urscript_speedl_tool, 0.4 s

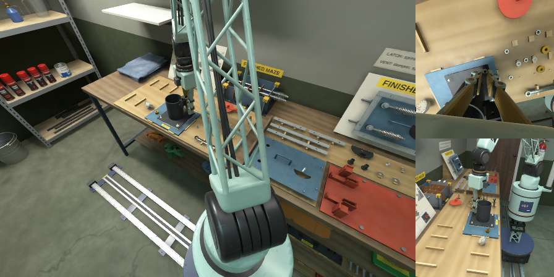R -102 612 772, 0 100 0, 55 0 -84, 14. Base. Camera 678, 0 74 67, 100 0 0

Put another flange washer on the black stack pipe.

speedl(in_tool([0.003, -0.001, 0.005, 0.00, 0.00, 0.00]), a=5)
rq_move(254)
set_base([0.000, 0.000, 0.000])
